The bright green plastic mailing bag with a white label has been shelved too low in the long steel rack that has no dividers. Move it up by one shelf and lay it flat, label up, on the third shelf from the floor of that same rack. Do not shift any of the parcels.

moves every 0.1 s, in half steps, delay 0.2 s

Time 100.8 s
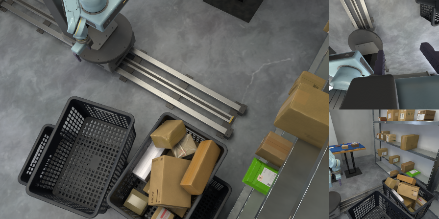C570 R385840460500600499446500416072e383731518

hold
R506506498496500501500
R515516494490500501500
R528532488480498502500
R539546483471496502500
R548552480467496501500
R550554478465498500500
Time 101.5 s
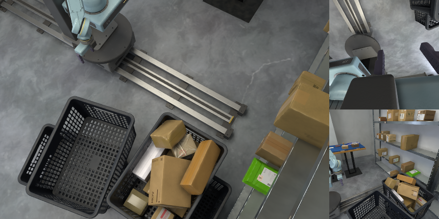C570 R391847458499599486448487416072e387733515

R552558477463496500500
R552558479463496500500
R554556478462494498500
R554554476462494498500
R552556477462494498500
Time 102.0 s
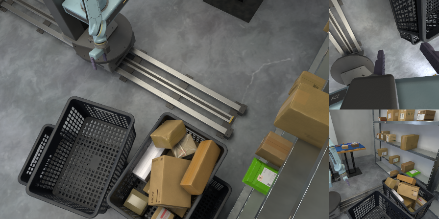C570 R405862452500589454451460423072e407742506

R554558478462494498500
R554556478462494496500
R556554478463492496500
R554554478463490496500
R557556480463490496500e574610475
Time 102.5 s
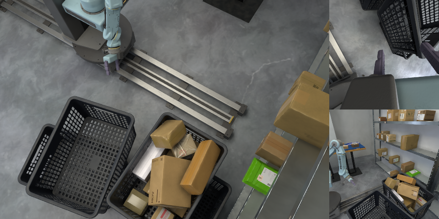C570 R420877445505568427453437438072e433764497

R557556480463490494500e570616482
R555554480465490493500
R557556482465488493500
R557554482465488493500
R555554482465488493500
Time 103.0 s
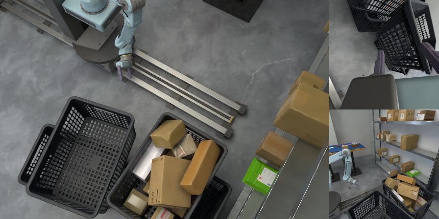C570 R435892440515539409455421458072e451795493

R555554482467486493500
R554554485467486493500
R550548486469488492500
R540538489476490494500e507582510
R527526492484492496500e499556502
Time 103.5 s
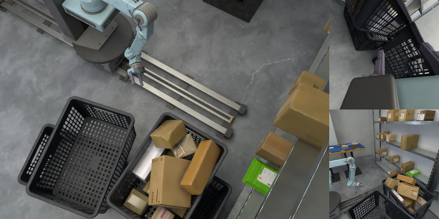C570 R449907435528509404454414479072e461826497

R515516496491494496500
hold
hold
hold
B502500500
